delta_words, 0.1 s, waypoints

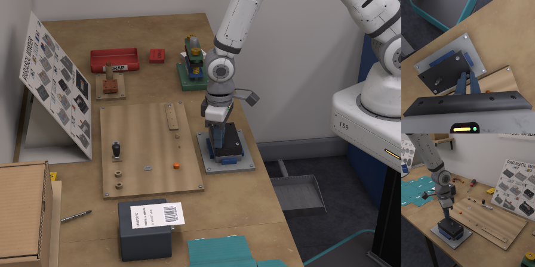R 51 959 1446, 1 100 0, -28 0 -96, 8. Base. Camera 1020, 0 54 84, 100 0 0

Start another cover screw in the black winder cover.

R right 1 down 1 tipaway 1 cw 38 close 1 B500500500
